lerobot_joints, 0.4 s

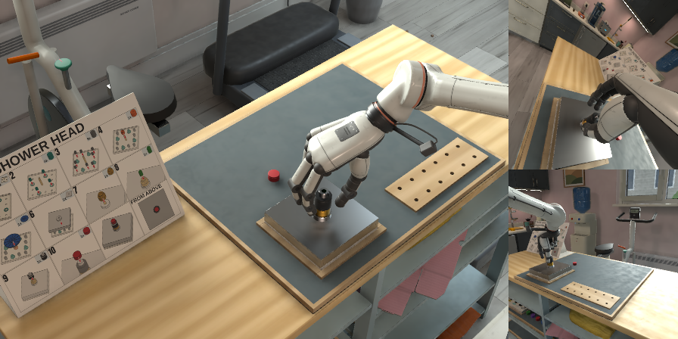R joints -2 -5 115 30 66 -104, 518 176 976, 7 12 -99, 42 90 13, 45, tips 22 34 176, 34 100 178, 9 101 178, -14 57 94, -30 55 85. Torso joints 373. Base. Camera -118 938 2008, 54 -48 -69, -67 -75 0
{"j1.pos": -2.4, "j2.pos": -5.4, "j3.pos": 115.2, "j4.pos": 30.0, "j5.pos": 66.2, "j6.pos": -103.6, "grip.pos": 33, "thumb_x.pos": 21.7, "thumb_y.pos": 33.9, "thumb_z.pos": 176.5, "index_x.pos": 33.6, "index_y.pos": 99.9, "index_z.pos": 177.9, "middle_x.pos": 8.6, "middle_y.pos": 100.5, "middle_z.pos": 178.1, "ring_x.pos": -13.9, "ring_y.pos": 57.4, "ring_z.pos": 94.0, "little_x.pos": -30.5, "little_y.pos": 55.4, "little_z.pos": 84.9, "t1.pos": 373.5, "forward.pos": 0.0, "left.pos": 0.0, "turn_left.pos": 0.0}

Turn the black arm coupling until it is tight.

{"j1.pos": -2.7, "j2.pos": -2.9, "j3.pos": 112.6, "j4.pos": 29.7, "j5.pos": 66.3, "j6.pos": -103.0, "grip.pos": 33, "thumb_x.pos": 21.7, "thumb_y.pos": 33.0, "thumb_z.pos": 176.5, "index_x.pos": 33.6, "index_y.pos": 99.7, "index_z.pos": 177.8, "middle_x.pos": 8.6, "middle_y.pos": 100.0, "middle_z.pos": 178.1, "ring_x.pos": -14.0, "ring_y.pos": 57.3, "ring_z.pos": 93.6, "little_x.pos": -30.2, "little_y.pos": 55.4, "little_z.pos": 85.0, "t1.pos": 373.5, "forward.pos": 0.0, "left.pos": 0.0, "turn_left.pos": 0.0}
